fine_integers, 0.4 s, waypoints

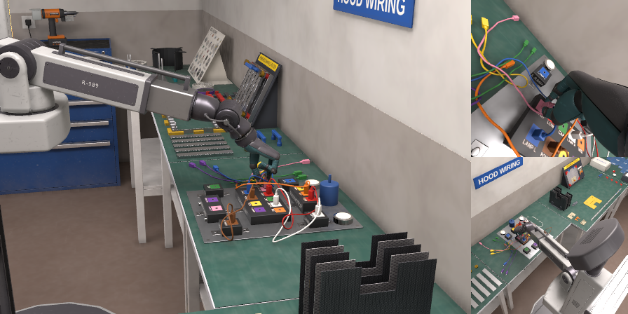R 701 -114 56, -1 -9 -100, 99 13 -3, 0, tips 14 38 122, 17 59 122, 7 33 71, -8 29 65, -18 31 58. Base. Camera 371 -1678 678, 15 93 -33, 99 -15 0
70139,-11360,5611,20337,23266,-1198,0,1359,3785,12235,1650,5932,12176,698,3268,7140,-794,2925,6461,-1764,3076,5779,0,0,0

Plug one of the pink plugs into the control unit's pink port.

70103,-11451,5174,20343,23282,-1214,0,1797,6429,10959,2017,3532,11272,694,3268,7044,-814,2937,6266,-1629,3073,5755,-7,22,-1
